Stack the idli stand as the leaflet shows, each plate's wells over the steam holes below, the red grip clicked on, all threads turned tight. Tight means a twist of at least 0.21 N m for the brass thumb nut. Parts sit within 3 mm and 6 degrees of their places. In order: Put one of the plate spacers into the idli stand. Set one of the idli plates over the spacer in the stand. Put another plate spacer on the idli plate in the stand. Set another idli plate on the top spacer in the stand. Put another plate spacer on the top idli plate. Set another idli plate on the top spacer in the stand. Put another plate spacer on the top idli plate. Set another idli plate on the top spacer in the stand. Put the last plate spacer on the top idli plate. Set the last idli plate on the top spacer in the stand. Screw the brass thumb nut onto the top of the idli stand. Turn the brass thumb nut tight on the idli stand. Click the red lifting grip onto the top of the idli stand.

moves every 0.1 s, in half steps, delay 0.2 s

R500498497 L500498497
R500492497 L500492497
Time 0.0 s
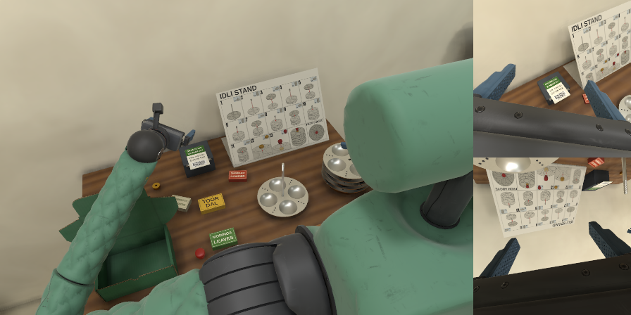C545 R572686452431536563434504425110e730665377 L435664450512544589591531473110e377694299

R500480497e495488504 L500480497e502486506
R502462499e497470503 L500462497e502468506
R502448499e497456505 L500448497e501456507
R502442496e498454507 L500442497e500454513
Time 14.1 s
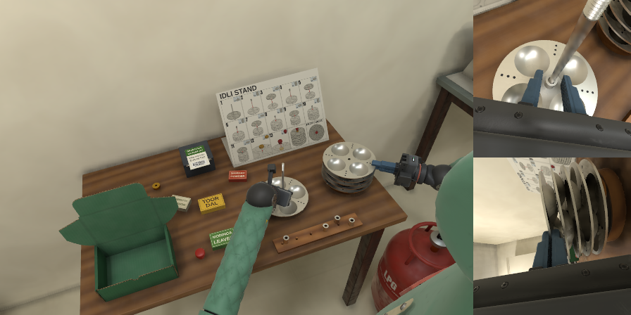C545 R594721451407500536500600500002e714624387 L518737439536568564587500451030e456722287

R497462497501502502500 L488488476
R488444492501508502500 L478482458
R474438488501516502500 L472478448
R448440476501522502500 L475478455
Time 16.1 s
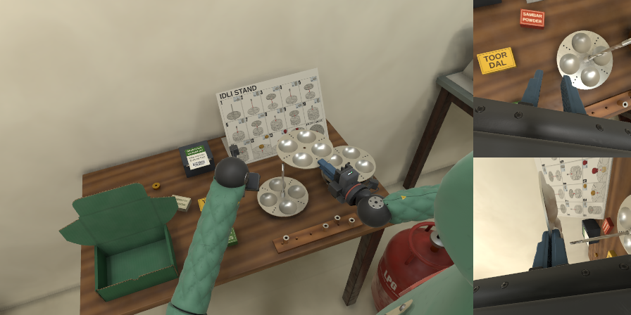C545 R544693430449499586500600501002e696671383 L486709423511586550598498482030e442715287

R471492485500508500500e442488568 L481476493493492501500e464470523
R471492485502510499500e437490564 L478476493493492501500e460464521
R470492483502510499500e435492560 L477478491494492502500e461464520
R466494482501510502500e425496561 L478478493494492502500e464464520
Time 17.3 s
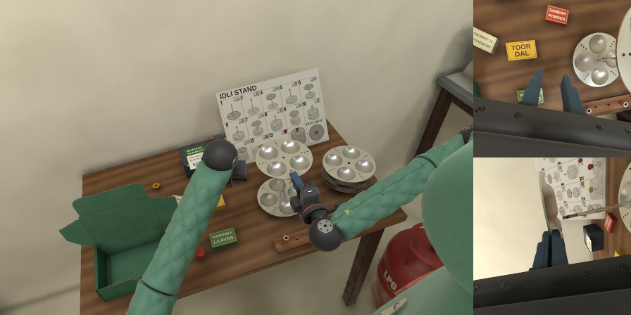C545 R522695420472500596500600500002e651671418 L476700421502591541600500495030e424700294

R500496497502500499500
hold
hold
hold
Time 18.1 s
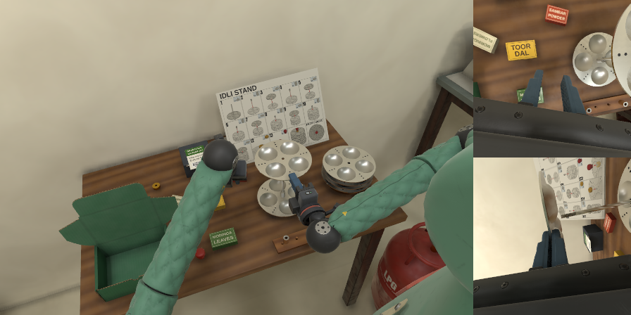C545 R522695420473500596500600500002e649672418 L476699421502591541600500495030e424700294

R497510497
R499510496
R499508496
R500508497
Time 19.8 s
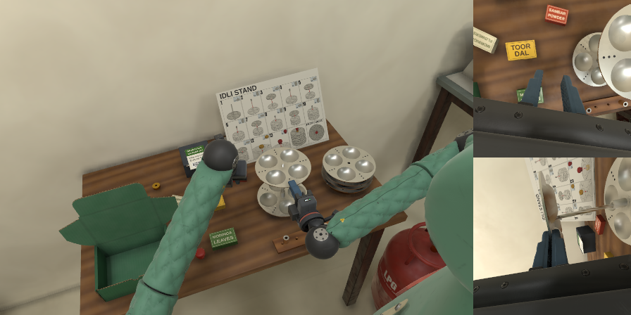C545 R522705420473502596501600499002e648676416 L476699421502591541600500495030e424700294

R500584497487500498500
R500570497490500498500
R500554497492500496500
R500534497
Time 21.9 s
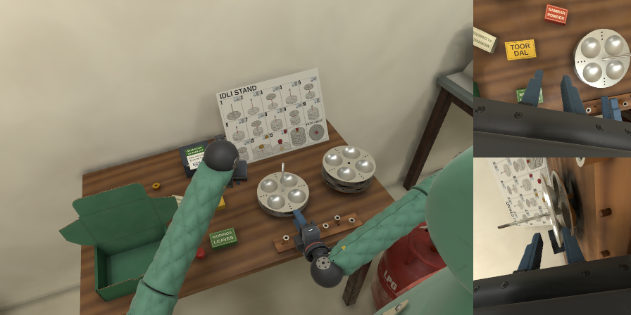C545 R526732409473516595505599485020e649685408 L477700420502591541600500494030e425701294

R593476526499486498500 L599534484500528500500
R594472528497486500500 L601536483500530500500
R596472529497486500500 L602538481500530500500
R594474528499486498500 L599538481502528499500e539520515
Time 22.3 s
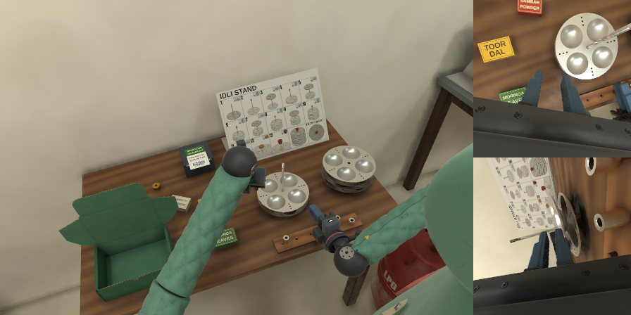C545 R541728414466517593506599485011e666672409 L493706418508591540598500479030e429703296

R594474528499486498500 L599536481502530499500e543520516
R594474528499486498500 L598536483500530500500
R597472531499486498500 L602536484499530498500
R597474531499486498500 L602540481499530498500
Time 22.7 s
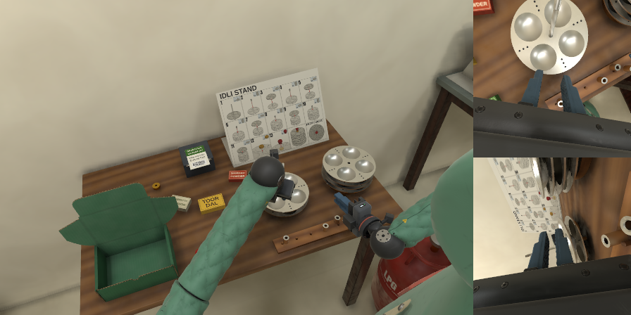C545 R561723421457519588508598483011e688651405 L514715415517591537591501458030e436707298

R593474526497486500500 L602538481500530500500
R586476524497488500500 L599536481500528500500
R565480518499490498500 L598534483502528499500e550512525
R542486512 L591534483502526499500
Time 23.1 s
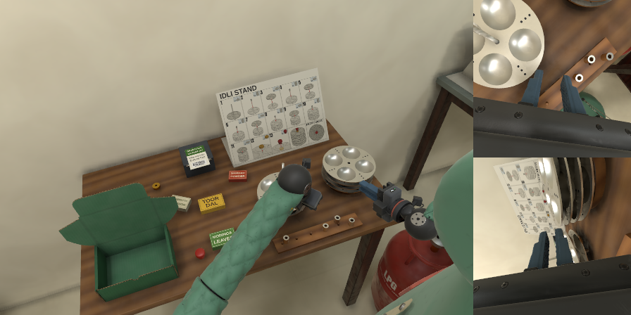C545 R582718428448520583511598483011e706628396 L536723412524592532579500439030e444709303

R520492504 L572526486500522500500
R506496500 L543514489500514500500
L520506493
hold
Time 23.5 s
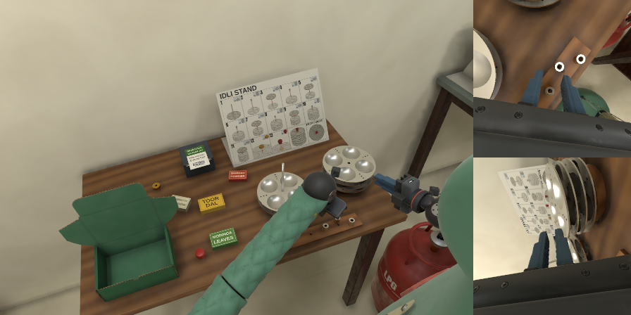C545 R592716431445521581512598483011e712617391 L555730409529592527567501426030e453711307

hold
hold
L505510503
L512524508499502498500
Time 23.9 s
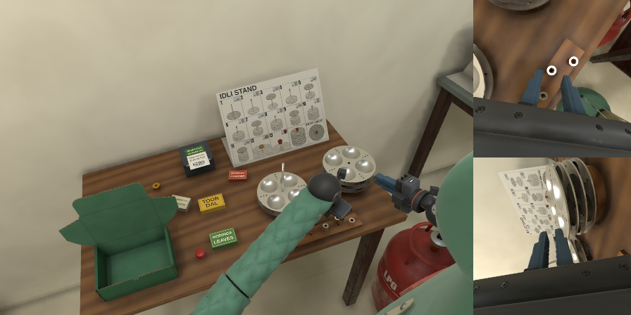C545 R592716431445521581512598483011e713617391 L558732409531591527565500424030e454711308

L515534508
L512536508
L507532505
L503522500
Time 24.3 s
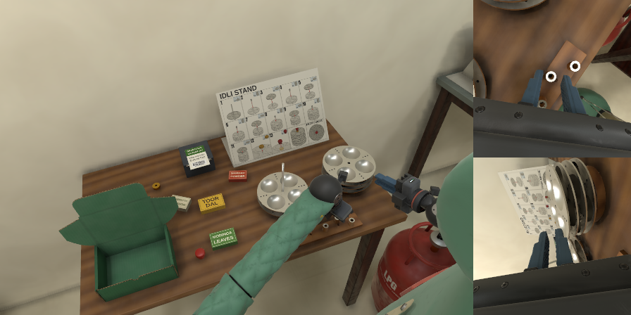C545 R592716431445521581512598483011e713617391 L560737411531591526564499423030e456712308

L500510497
hold
hold
L499498498502500499470
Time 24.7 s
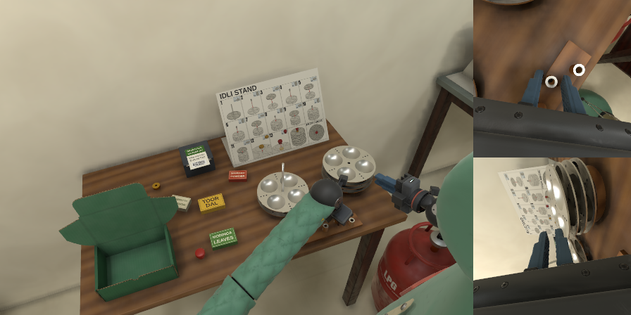C545 R592716431445521581512598483011e713617391 L561742411531591526564499423030e457713307

hold
L500496497500500500500
L500496497
hold
hold
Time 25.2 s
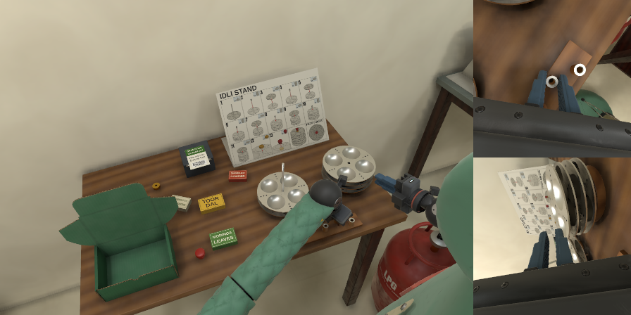C545 R592716431445521581512598483011e713617391 L561742412532591526564499423016e457713307

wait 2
L500482497
L497464500501500502500e506494513
L484440509501494502500
L467424517500488500500
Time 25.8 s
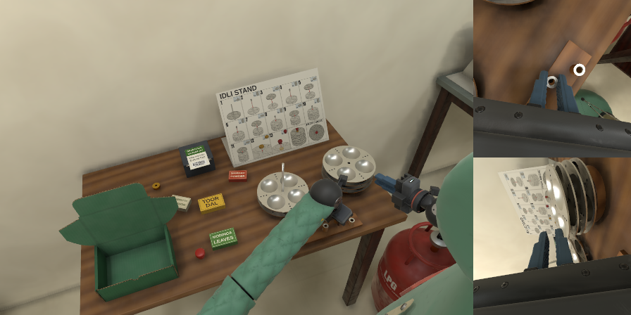C545 R592716431445521581512598483011e713617391 L561741412532591526564499423016e457713307

R500496497500498500500 L449412530500484500500
L440414535500484500500
L434414540500484500500e483468533
R497498497 L434416540500484500500e485470531
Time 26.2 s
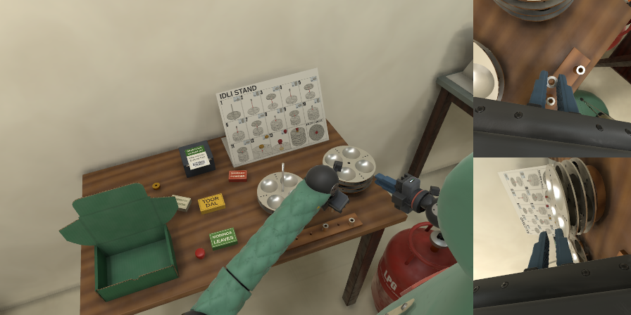C545 R592716431444521580512598483011e713617390 L555727415529591528570500428016e454709311

L433414541500484500500e483466535
L433418541500484500500e481462537
L433420541501484502500e483462535
L430424541501484502500e483462533
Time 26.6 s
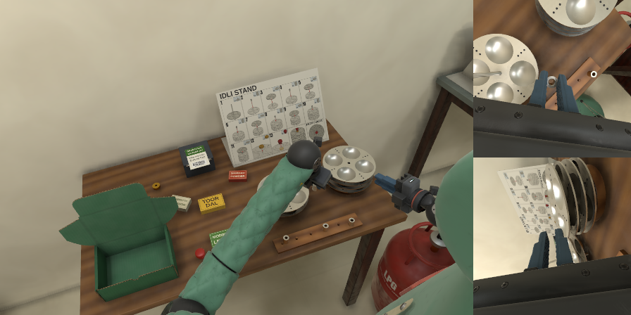C545 R592716431444521580512598483011e713617390 L541709424526591531578500437016e449703317

L423434545500484500500e482462531
L425452545500484500500e484468524
L445486531500488500500
L469510516
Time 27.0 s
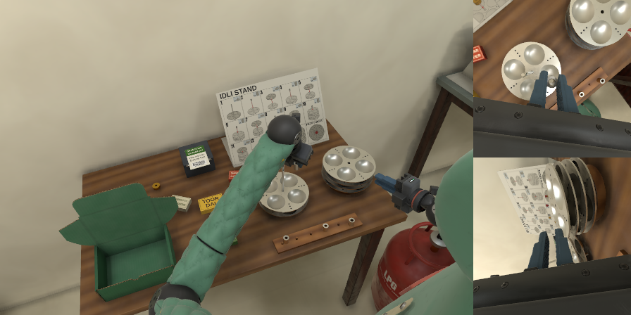C545 R592716431444521580512598483011e713617390 L526695434522591534584500446016e444695322

L488514505
hold
hold
hold
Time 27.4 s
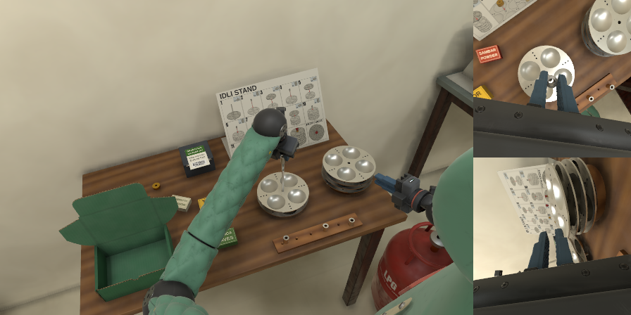C545 R592716431444521580512598483011e713617390 L518695439520591535587500451016e442694323

L499500496
L499502496
L502506496
L502508496
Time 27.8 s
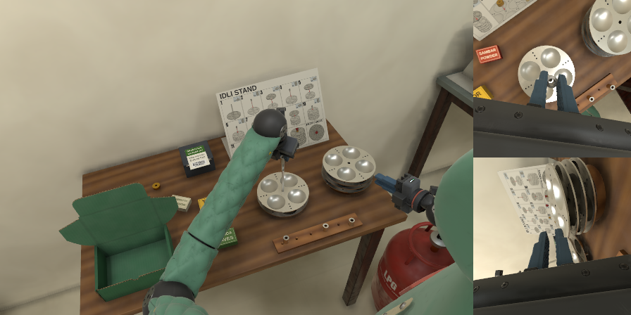C545 R592716431444521580512598483011e713617390 L518695439520591535587500451016e442694322

L500508497
L499508498
hold
L499500496
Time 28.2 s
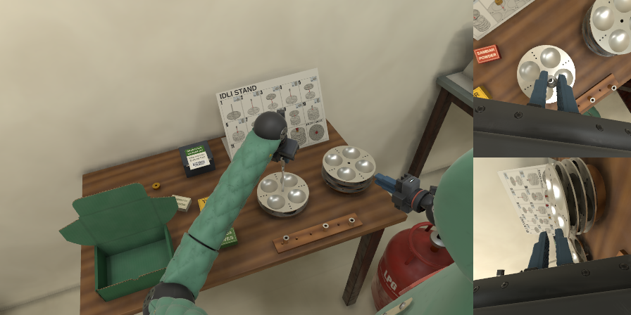C545 R592716431444521580512598483011e713617390 L518697439520591535587500451016e442695322

hold
hold
R498506501505500503500 L500514497
R495516504512500508500 L500534497
R491532511519500513500 L499562498
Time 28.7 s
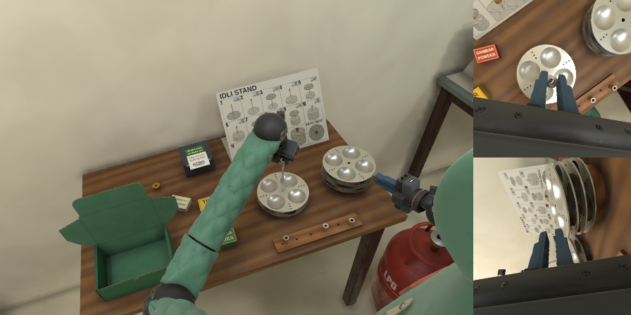C545 R592716431444521580512598483011e713617390 L518698439520591535587500451016e442695321

R488540513521502516500 L499578498e516528479
R486534517519502513500e459564532 L500590497e519532476
R483522520513500510500 L500592497e517528477
R481504524 L499574496e515520484
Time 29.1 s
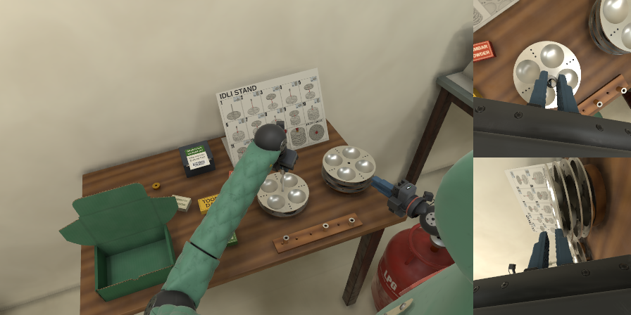C545 R590722433443507582504600494011e708627395 L518710439520591535587500451016e443699317

R481500524 L499562496
R481496521 L500540497
R486496517 L500524497
L500510497
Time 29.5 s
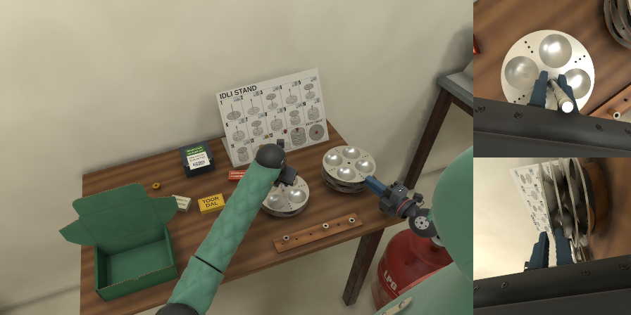C545 R587725439443500582500600500011e703633398 L518727439520591535587500451016e445704312

R498498501
hold
R499496496500500500488 L497496497500500500514
R499496496
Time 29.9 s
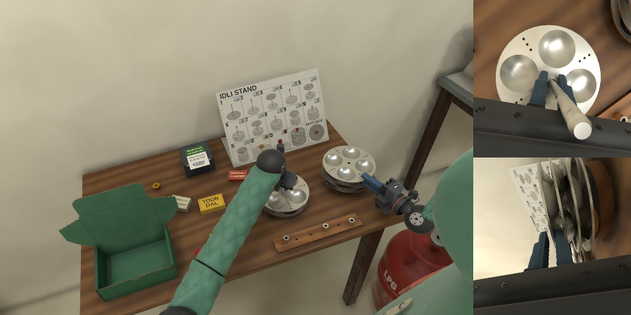C545 R585725441443500582500600500011e702633399 L518731439520591535587500451016e446705311

hold
L500496497
hold
R499496498503500500500
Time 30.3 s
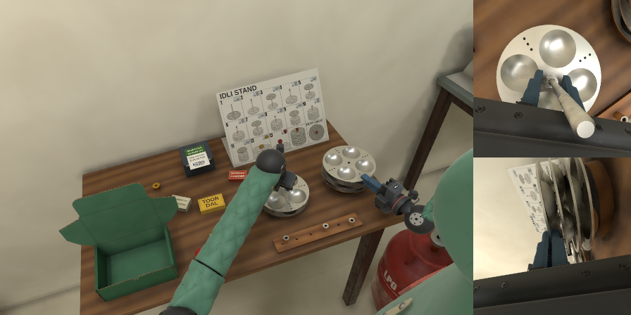C545 R585725441443500582500600499002e702633399 L518731439520591535587500451030e446705311

hold
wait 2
L495494488
L489490478
L478482461
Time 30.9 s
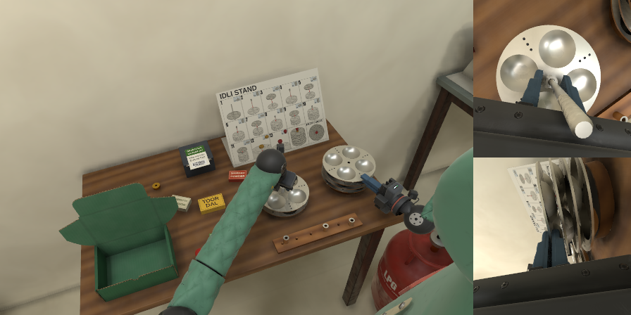C545 R585725441443500582500600500002e702634399 L518731439520591535587500451030e446705311

L470476449
L474478454
R500494497 L483484467
R500482497 L492484475
